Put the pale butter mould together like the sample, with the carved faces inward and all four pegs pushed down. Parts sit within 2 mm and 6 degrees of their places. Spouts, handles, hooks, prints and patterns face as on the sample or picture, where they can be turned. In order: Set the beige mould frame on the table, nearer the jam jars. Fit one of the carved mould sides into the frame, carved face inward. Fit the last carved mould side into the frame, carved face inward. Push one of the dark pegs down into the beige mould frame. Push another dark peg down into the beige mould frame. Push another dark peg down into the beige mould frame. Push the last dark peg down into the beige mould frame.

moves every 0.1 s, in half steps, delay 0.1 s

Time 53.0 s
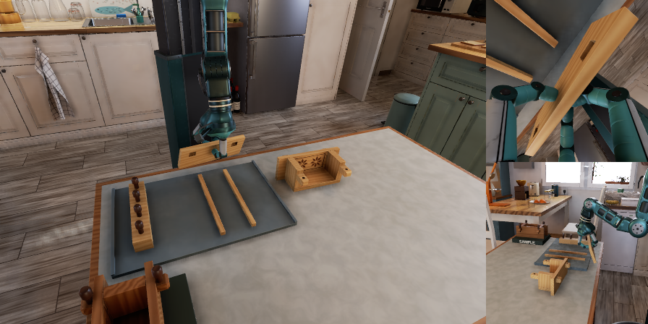C535 R480612429470591527448460576011t500478637i508505633m492505634e481574488

R559480470495408530500t500506497i500500499m500500499
R559482470495408530500t500504498i500500499m500500499
R558482468496410531500i499499499
R560484467498410530500t500505497i498499498m502499498
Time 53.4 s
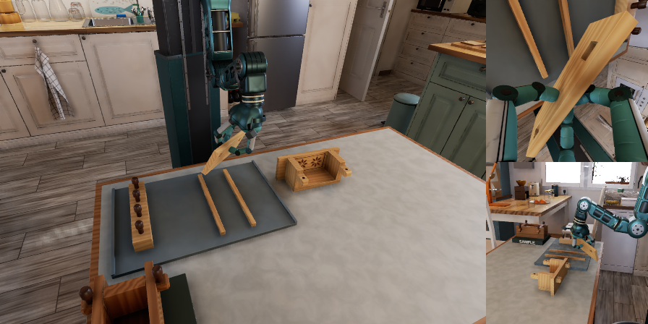C535 R492607422443582496422448534013t500479637i510506634m490506634e485574487

R561486466499410532500i497499498m503499498
R562488464497410533500t500506497
R561488462495410534500t500507497i496498498m504498498
R561488462496412536500i496498497m504498497
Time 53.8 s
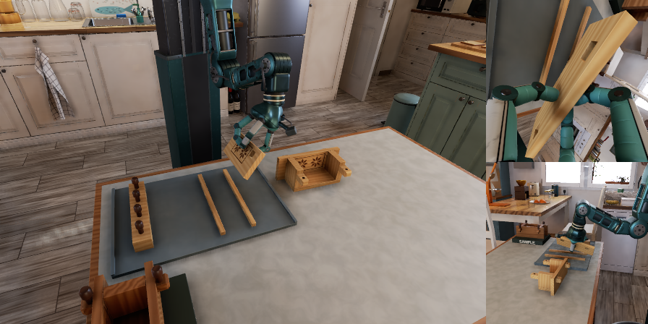C535 R504604414441567455430430486013t500479637i510506634m490506634e488573487

R562488464495412539500
R566488462495412539500i497499497m503499497
R566488462496412540500t500506497i497499498m503499498
R568488461495412543500i498499499m502500499
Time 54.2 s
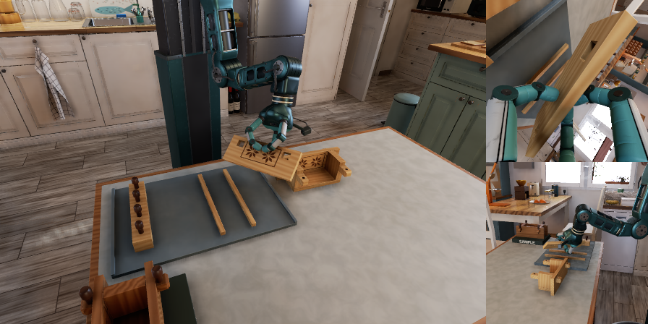C535 R518601405464552422471415456013t500479637i510506634m490506634e489573488

R568490463493414544500i498500499m502500499
R569490464493414544500i498500499m502500499
R571490463492414545500i498500498m502500498
R573490463491416548500t500505497i498500498m502500498
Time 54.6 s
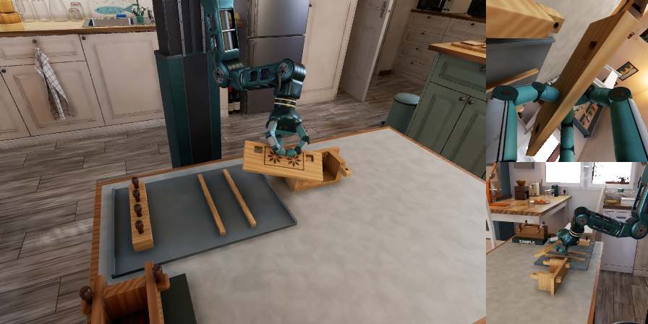C535 R533599397503543410526413459013t500479637i510506634m490506634e491573487

R573490463489418548500i498500498m502500498
R572490465490418550500i497500499m502500499
R567492468488418551500t500506497i496499498m503499498
R563494470488420551500t500507496i496499497m504499497
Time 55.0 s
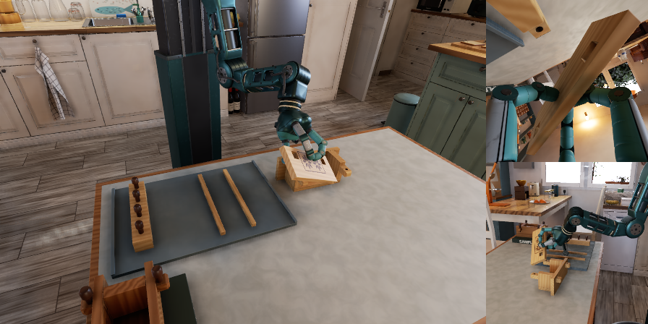C535 R549597389540544420569428494013t500479637i510506634m490506634e494572482

R559496474486420552500
R554498479486420552500i497498498
R545504483486422552500m503498498
R541506488485422555500
